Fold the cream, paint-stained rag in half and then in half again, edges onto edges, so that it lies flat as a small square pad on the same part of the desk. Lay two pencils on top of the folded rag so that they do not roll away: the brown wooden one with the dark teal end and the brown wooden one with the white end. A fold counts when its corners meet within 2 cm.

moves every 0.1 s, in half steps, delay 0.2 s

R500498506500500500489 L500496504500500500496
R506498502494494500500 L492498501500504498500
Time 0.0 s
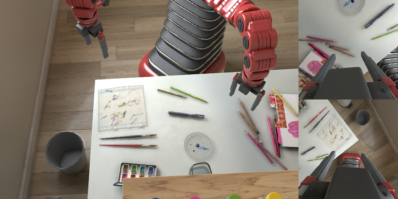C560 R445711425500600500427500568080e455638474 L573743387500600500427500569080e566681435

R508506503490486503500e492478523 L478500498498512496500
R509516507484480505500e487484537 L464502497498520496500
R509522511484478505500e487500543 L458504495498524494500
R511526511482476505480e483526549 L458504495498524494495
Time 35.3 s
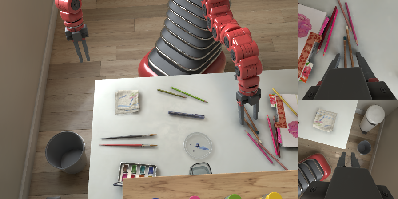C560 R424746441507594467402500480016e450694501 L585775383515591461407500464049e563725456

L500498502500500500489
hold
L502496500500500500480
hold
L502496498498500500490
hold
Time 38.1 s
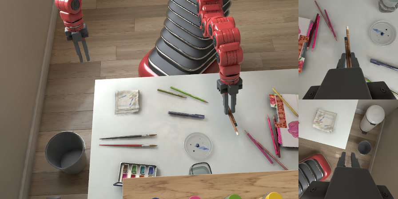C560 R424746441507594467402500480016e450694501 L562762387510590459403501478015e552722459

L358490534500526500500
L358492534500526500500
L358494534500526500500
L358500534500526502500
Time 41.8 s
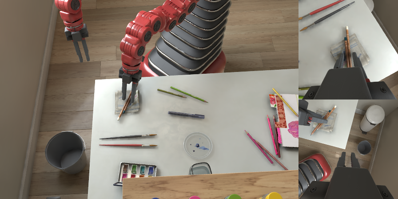C560 R424746441507594467402500480016e450694501 L466772408485591461407500537026e506724473

L493448488507544491500
L491452485509556489500
L489454483511564487500
L489454483513566487500
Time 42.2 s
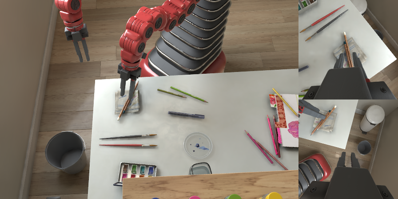C560 R424746441507594467402500480016e450694501 L465763407481592466415502552026e505719468

L489454483513566487500
L491456483513566487500
L489456483513566487500
L491458487511562489500e492428422
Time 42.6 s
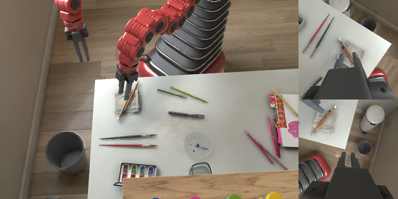C560 R424746441507594467402500480016e450694501 L463757404479596481441503580026e505710455

L493466490508544493500
hold
L498490500502508500500
L500496502
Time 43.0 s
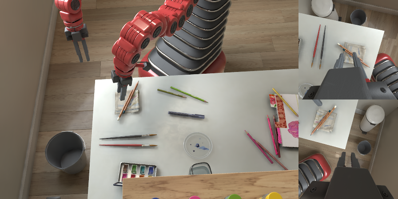C560 R424746441507594467402500480016e450694501 L461751401480598493470500595026e504699443

hold
hold
L489524511498504498504
L473548520496508496509
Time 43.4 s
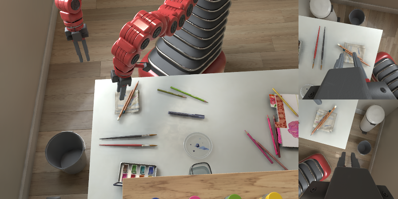C560 R424746441507594467402500480016e450694501 L461750401480598494472500596026e504697442

L462572531496510494500
L458578535494512494503
L462576531494510494500
L468570526494510496500
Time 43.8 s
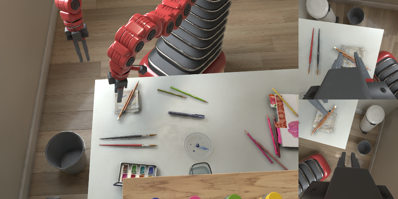C560 R424746441507594467402500480016e450694501 L457758404482598494476501597038e501701444

L481562515
L491552509
L496540502
L500530502
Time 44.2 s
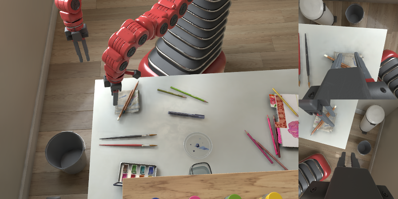C560 R424746441507594467402500480016e450694501 L452771408484598492481504598038e496706450

hold
hold
L500504500500500500500
hold
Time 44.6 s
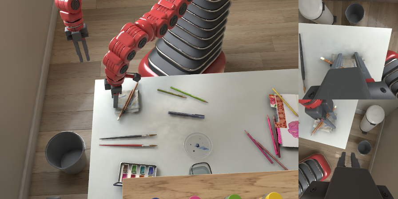C560 R424746441507594467402500480016e450694501 L452775408484598492481505598038e496708450

hold
L502504498500500500504
L502504498500500500508
L502504496
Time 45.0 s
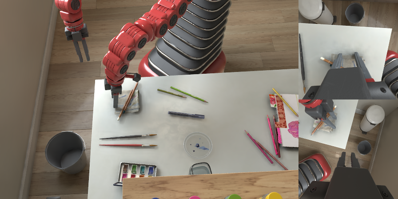C560 R424746441507594467402500480016e450694501 L452775408484598492481504598038e496708450

L502504496500500500505
L502504496
L502504496
L502504496
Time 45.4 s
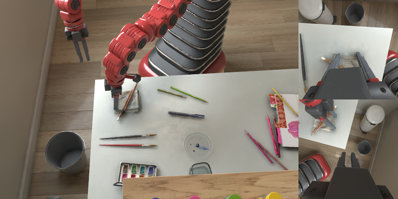C560 R424746441507594467402500480016e450694501 L452775407484598493481504598050e496707449

L504504496
hold
hold
hold
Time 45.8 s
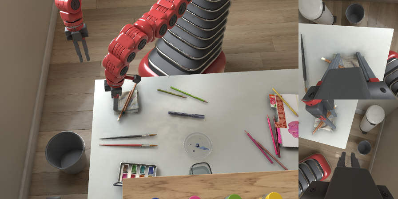C560 R424746441507594467402500480016e450694501 L452775406484598493481504598050e496707449

hold
hold
hold
hold
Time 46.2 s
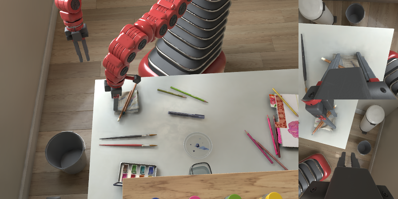C560 R424746441507594467402500480016e450694501 L452775406484598493481504598050e496707449

hold
hold
hold
hold
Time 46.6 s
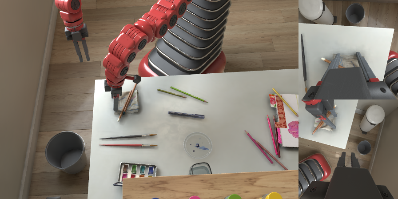C560 R424746441507594467402500480016e450694501 L452775406484598493481504598050e496707449

hold
hold
hold
hold
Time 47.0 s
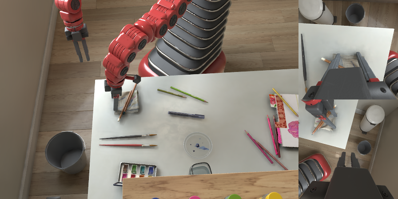C560 R424746441507594467402500480016e450694501 L452775406484598493481504598050e496707449

L504502502
L504486502
L504468502
L504450498
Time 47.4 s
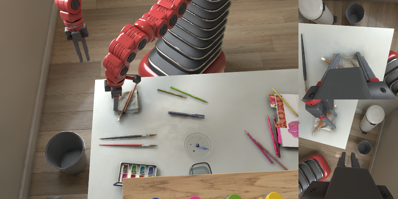C560 R424746441507594467402500480016e450694501 L452775406484598493481504598050e496707449

L508434493
L517420487504500500500
L523410480506500502500
L526406476508502501500
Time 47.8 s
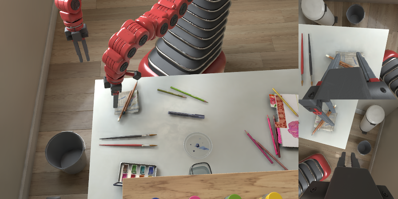C560 R424746441507594467402500480016e450694501 L453767406484598492481505598050e496705448

L527414478
L519440487506502500500
L510466493
hold
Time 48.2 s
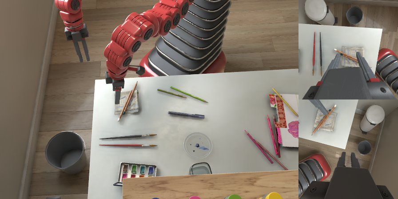C560 R424746441507594467402500480016e450694501 L457753402483598495481501598050e499697443

hold
hold
hold
hold
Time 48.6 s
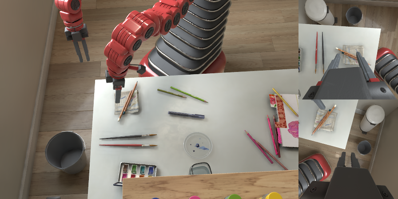C560 R424746441507594467402500480016e450694501 L457750401483599497482500598050e499694441

hold
hold
hold
hold
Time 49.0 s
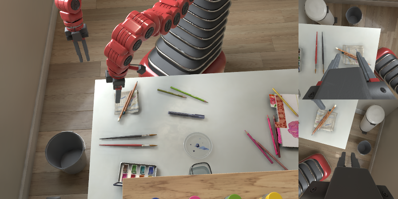C560 R424746441507594467402500480016e450694501 L457750401483599497482500598050e499694441

hold
hold
hold
hold
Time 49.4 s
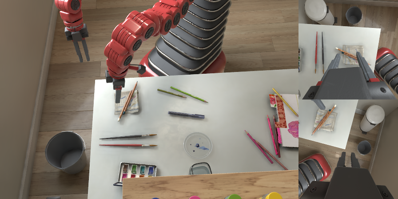C560 R424746441507594467402500480016e450694501 L457750401483599497482500598050e499694441

done
